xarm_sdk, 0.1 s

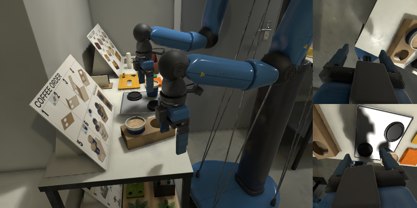R 461 -174 984, 0 1 -100, 7 -100 -1, 90. L 492 199 982, 0 0 -100, 7 -100 0, 94. Base. Camera 682 631 1381, -27 -82 -51, -94 33 -3
right.set_servo_cartesian([461.1, -174.0, 984.3, -179.6, -0.2, 4.1])
right.set_gripper_position(817)
left.set_servo_cartesian([492.0, 198.7, 982.3, 180.0, -0.1, 4.1])
left.set_gripper_position(850)
base.move(0.0, 0.0, 0.0)

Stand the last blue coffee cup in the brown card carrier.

right.set_servo_cartesian([437.3, -219.7, 983.0, -180.0, -0.1, 4.1])
left.set_servo_cartesian([492.0, 198.6, 982.3, 180.0, -0.2, 4.1])
base.move(-0.1, 0.0, 0.0)
